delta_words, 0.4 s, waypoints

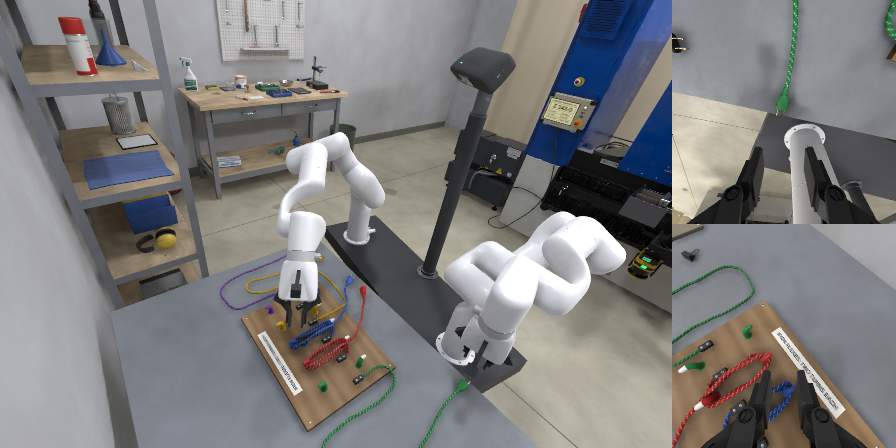R -52 698 569, 0 78 -62, -100 0 1, 26. L 418 708 487, 12 98 15, -77 0 63, 42. Camera 858, 4 56 82, 100 -8 0

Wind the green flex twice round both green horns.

R right 120 up 4 near 72 tipaway 2 ccw 1 tipleft 1 L right 5 down 6 tipaway 1 cw 1 tipright 1
